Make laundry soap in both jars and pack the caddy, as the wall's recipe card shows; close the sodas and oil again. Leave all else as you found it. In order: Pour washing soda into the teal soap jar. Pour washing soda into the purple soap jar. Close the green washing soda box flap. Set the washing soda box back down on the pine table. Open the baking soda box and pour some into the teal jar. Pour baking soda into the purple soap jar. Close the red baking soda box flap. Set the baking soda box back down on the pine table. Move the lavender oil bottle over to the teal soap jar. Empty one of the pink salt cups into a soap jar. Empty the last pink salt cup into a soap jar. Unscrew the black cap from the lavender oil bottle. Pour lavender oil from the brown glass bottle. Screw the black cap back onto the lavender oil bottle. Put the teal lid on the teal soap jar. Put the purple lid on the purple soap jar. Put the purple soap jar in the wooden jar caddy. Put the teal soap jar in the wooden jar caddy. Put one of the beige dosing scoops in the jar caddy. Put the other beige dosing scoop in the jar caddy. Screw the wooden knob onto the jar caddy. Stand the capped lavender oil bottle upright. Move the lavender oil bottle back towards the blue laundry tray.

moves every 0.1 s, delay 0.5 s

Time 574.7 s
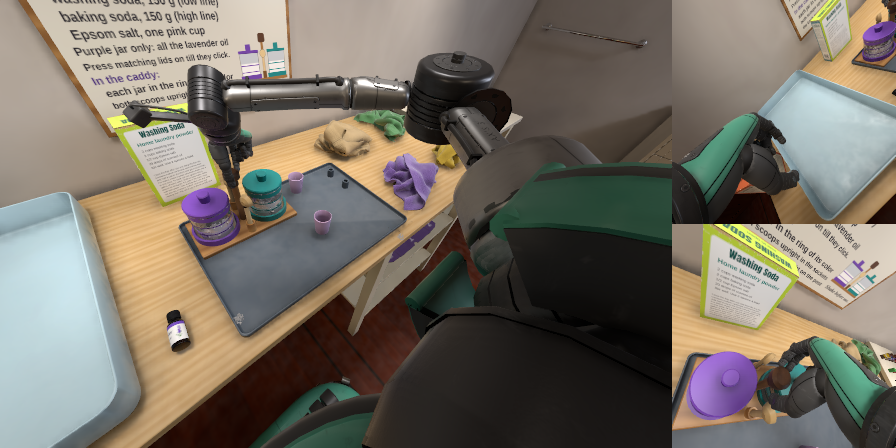C547 R448583361500600498457502590043t515518624i523576625m506576625r490541561l479539555e545528337 L369548230501600500545500411029t515483624i515422625m506456574r490460566l478461559e404547144 E458542

R500499501499456501500r500500502
R500499500500455501500
R500500500500453501500r500499501e472508503
R499500500500451500500
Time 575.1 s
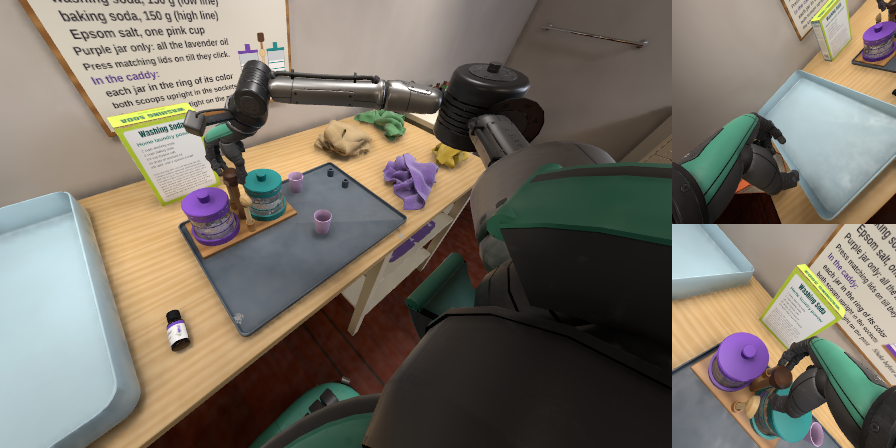C547 R449583361501600499408501539044t515517624i523576625m506576625r490541563l478539558e553530336 L369548230501600500545500411029t515483624i515422625m506456574r490460566l478461559e404547144 E458542

R499499500500450501500
R500500500500450501500
R501500499500453500500e441497491
R500500499500456499500
